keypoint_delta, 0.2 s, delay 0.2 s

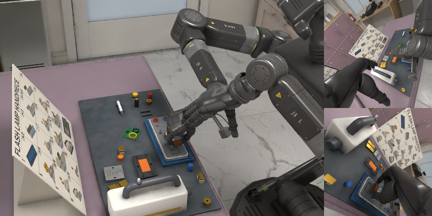R 74 869 994, -9 94 33, -96 1 -29, 12, tips 15 27 124, 15 63 126, 7 45 63, -10 43 56, -22 41 51. L 142 659 810, 0 100 0, 93 0 -36, 96, tips 15 12 123, 21 -106 124, 4 -106 125, -13 -107 122, -28 -104 102. Camera 950, 2 60 80, 100 -3 0

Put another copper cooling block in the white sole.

R500517500489499496512499503t501516496i502486495m500500500r500500500l501499501 L500500500501500500501500500
